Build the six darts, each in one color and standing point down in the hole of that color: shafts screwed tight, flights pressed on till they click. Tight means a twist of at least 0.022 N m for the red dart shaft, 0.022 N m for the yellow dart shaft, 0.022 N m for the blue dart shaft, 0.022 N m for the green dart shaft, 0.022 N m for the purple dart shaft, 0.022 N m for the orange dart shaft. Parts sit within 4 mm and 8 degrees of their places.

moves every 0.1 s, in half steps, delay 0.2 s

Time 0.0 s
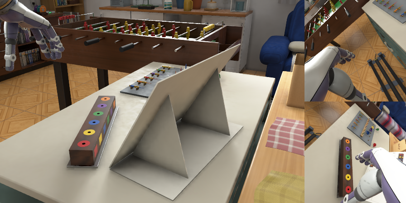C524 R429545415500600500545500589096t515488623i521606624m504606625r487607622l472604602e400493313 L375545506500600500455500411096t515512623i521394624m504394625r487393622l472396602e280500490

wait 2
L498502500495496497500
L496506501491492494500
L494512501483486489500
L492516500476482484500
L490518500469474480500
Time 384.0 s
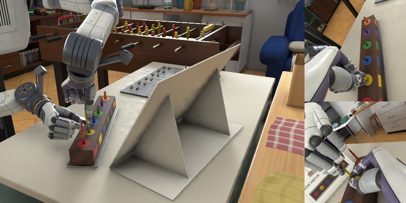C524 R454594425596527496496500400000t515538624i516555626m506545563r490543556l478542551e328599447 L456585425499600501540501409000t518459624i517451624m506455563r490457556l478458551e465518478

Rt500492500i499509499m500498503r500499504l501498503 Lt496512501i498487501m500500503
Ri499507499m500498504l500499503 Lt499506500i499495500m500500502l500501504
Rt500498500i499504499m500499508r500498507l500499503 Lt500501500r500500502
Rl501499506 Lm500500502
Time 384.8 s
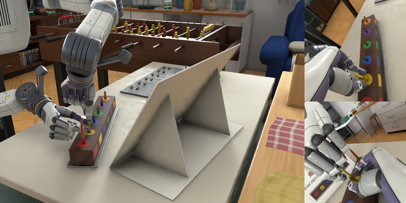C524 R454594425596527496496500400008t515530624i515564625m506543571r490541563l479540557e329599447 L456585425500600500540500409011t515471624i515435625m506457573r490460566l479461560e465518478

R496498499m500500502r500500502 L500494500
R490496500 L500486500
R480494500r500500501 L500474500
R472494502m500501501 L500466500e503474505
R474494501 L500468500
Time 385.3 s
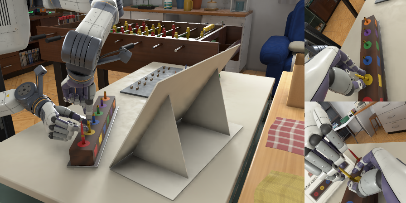C524 R453594425596527496496500400008t515531624i515563625m507543574r490541566l479539559e328599447 L456584425500600500540500409011t515471624i515435625m507457574r490460566l479461560e465518478

R482494502 L500476500
R492496500 L500488500500500500500
hold
hold
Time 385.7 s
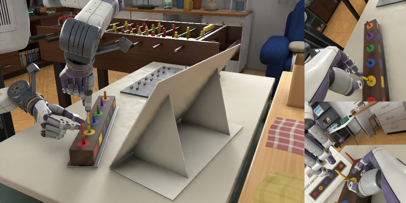C524 R448592425596527496496500400008t515531624i515563625m507544575r490541566l478539559e323598447 L456578425500600500540500409011t515471624i515435625m507457574r490460566l479461560e466514478

hold
R499500506500496500500 L501500504500496500500
R501500514500492500500 L504500511500490500500
R502500528500484500500 L510500520500480500500
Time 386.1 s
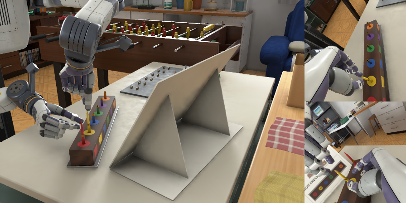C524 R448592425596527496496500400008t515531624i515563625m507544575r490541566l478539559e323598447 L456577425500600500541500409011t515471624i515435625m507457574r490460566l479461560e466513479

R504500538500480500500 L516500529500472500500
R503500542500478500500e489502476 L518500537500466500500
R503500542500478500500 L521500541500462500500
R503500534498482500500 L521500543500460500500e535496560
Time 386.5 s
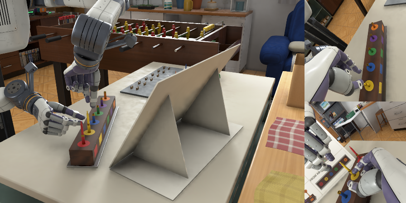C524 R448592432596527507508500400008t515531624i515563625m507544575r490541566l478539559e321598445 L458577430500600500554500416011t515471624i515435625m507457574r490460566l479461560e469514483

R503500522500488500500 L521500543500460502500
R502500510500494500500 L521500543500460502500
L521500543500460500500
L521500543500460500500
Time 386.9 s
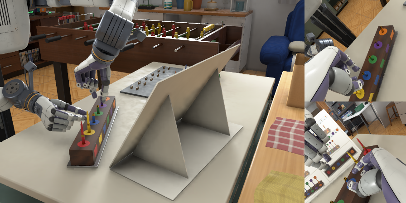C524 R449593438594528518519500402008t515531624i515563625m507544575r490541566l478539559e319598442 L463577439500600500576500435011t515471624i515435625m507457574r490460566l479461560e476513496

L521500543500460500500e522496569
L521500545500460500500e519494572
L523500542500460500500e515496572
L523500542498460502500e513500573
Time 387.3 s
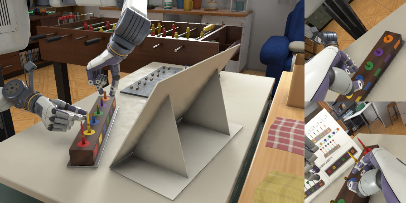C524 R449593438594528518519500402008t515531624i515563625m507544575r490541566l478539559e319598441 L467577448500600500591500459011t515471624i515435625m507457574r490460566l479461560e481514510

L521500543498460502500
L521500543500460500500
L521500543500460500500
L521500541500462500500
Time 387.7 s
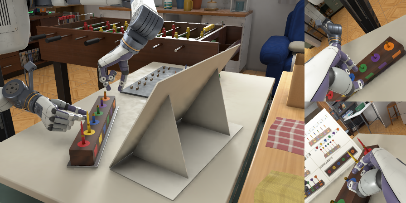C524 R449593438594528518519500402008t515531624i515563625m507544575r490541566l478539559e319598441 L471577457500600500599500487011t515471624i515435625m507457574r490460566l479461560e484513525

L521500543500462500500
L521502543500460500500e494496571
L521502543500460500500e489496574
L521500543500460500500e486498572
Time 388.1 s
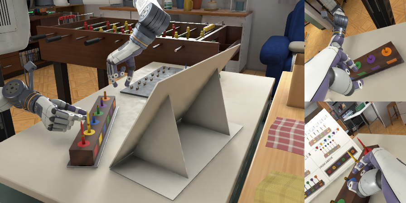C524 R449593438594528518519500402008t515531624i515563625m507544575r490541566l478539559e319598441 L476577465500600500599500515011t515471624i515435625m507457574r490460566l479461560e483514540

L521498543500460500500e484498569
L521500543500460500500e480498570
L521500543500460500500e477500568
L521500543500460500500e475500566
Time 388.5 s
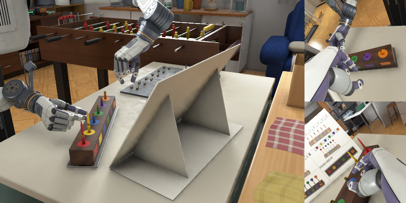C524 R449592438594528518519500402008t515531624i515563625m507544575r490541566l478539559e319598441 L480577474500600500590500543011t515471624i515435625m507457574r490460566l479461560e481513555

L521500543500460500500e474500563
L521500543500460500500e472500561
L521500543500460500500e469500559
L521500541500462500500e468502554
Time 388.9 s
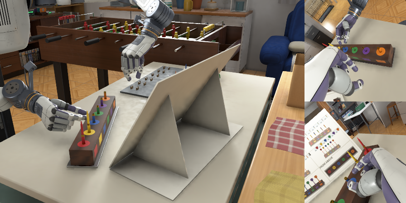C524 R449593438594528518519500402008t515531624i515563625m507544575r490541566l478539559e319598441 L484577483500600500574500567011t515471624i515435625m507457574r490460566l479461560e475513568

L521502543500462500500e466502554
L521500543500460500500e464502554
L521500543500460500500e463502548
L521500543500460500500e463502547
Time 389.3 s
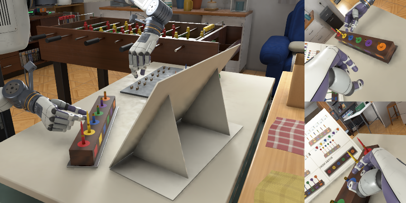C524 R449593438594528518519500402008t515531624i515563625m507544575r490541566l478539559e319598441 L488577491500600500555500583011t515471624i515435625m507457574r490460566l479461560e469513580

L521500543500460500500
L521500543500460500500
L521500541500460500500
L521500543500460500500
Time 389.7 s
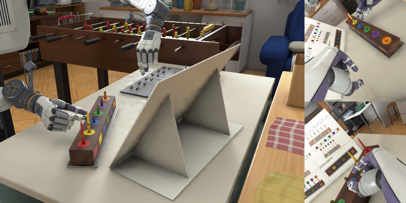C524 R449592438594528518519500402008t515531624i515563625m507544575r490541566l478539559e319598441 L493577501500600500526500597011t515471624i515435625m507457574r490460566l479461560e461514590

L521500541500462500500
L521500543500460500500
L521500543500460500500
L521500543500460500500
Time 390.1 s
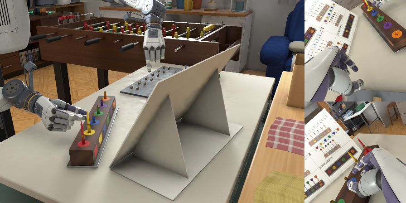C524 R449593438594528518519500402008t515531624i515563625m507544575r490541566l478539559e319598441 L497577509500600500497500600011t515471624i515435625m507457574r490460566l479461560e453514597

L521500541500460498500e462504524
L521500541502460500500e466508521
L521500543500460500500
L521500543500460500500
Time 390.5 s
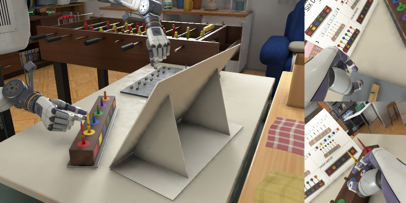C524 R449593438594528518519500402008t515531624i515563625m507544575r490541566l478539559e319598441 L501577517500600499472501596011t515471624i515435625m507457574r490460566l479461560e445515603

L518502539500464500500
L514500526502476500500
hold
hold
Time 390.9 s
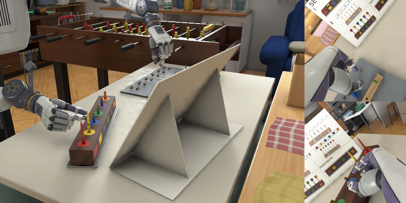C524 R449592438594528518519500402008t515531624i515563625m507544575r490541566l478539559e319598441 L506577527500600499444501583011t515471624i515435625m507457574r490460566l479461560e439515606

hold
L508500517500484500500
L515500534500468500500
L521500545500460500500
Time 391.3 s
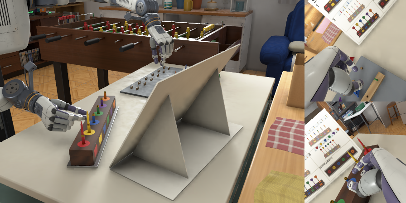C524 R449593438594528518519500402008t515531624i515563625m507544575r490541566l478539559e319598441 L506577527500600500442500582011t515471624i515435625m507457574r490460566l479461560e439515606

L521500543500460500500
L523500542500460500500
L521500543500460500500e485504505
L521500543500460500500e489506504
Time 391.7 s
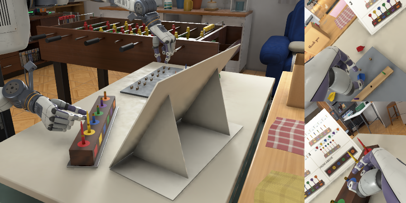C524 R449593438594528518519500402008t515531624i515563625m507544575r490541566l478539559e319598441 L510577536499600500422500562011t515471624i515435625m507457574r490460566l479461560e435515608

L521500543502460500500e491506504
L521500543502460500500
L521500543500460500500
L521502543500460500500
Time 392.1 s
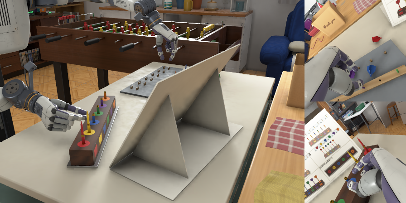C524 R449593438594528518519500402008t515531624i515563625m507544575r490541566l478539559e319598441 L515577545500600500407500537011t515471624i515435625m507457574r490460566l479461560e432515609

L521504543502460500500
L521506541502460500500
R500500500 L521510541500460500500
L521514543500460500500
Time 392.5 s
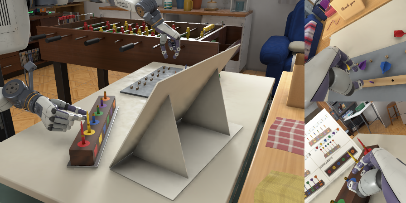C524 R449593438594528518519500402008t515531624i515563625m507544575r490541566l478539559e319598441 L519578554500600500400500509011t515471624i515435625m507457574r490460566l479461560e432515610

L521516543502460500500
L521516541502460500500
L523516540500460500500e518504490
L521516541500460500500e518508490
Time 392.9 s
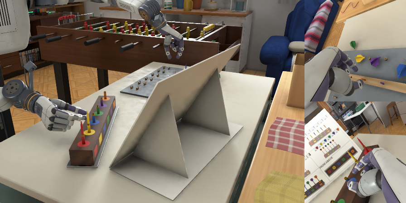C524 R449592438594528518519500402008t515531624i515563625m507544575r490541566l478539559e319598441 L524581562500600500402500480011t515471624i515435625m507457574r490460566l479461560e434515609

L521516543500460500500
L521518543502460500500
L521518543502460500500
L521518543500460500500
